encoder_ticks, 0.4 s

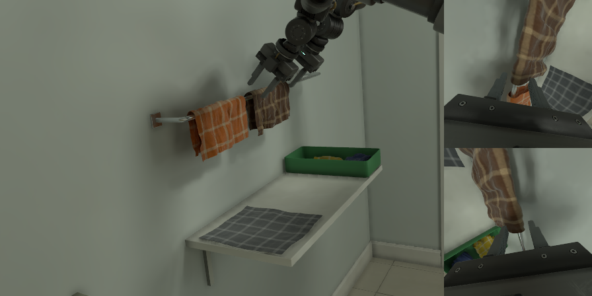R joints 116 10 -111 81 -63 -14 71, 728 -95 1186, 71 0 -71, 71 1 71, 43. L joints 121 8 -120 83 -58 -10 76, 725 95 1185, 71 1 -71, -71 0 -71, 45. Torso joints 785. Base. Camera 41 1253 1339, 57 -79 -23, -82 -56 -12
3372,2159,785,2970,1328,1883,2853,43,3423,2134,684,2994,1394,1930,2918,45,785,0,0,2048

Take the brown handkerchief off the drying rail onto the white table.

3351,2149,777,2927,1349,1885,2823,37,3388,2122,673,2939,1420,1927,2884,42,785,0,0,2048
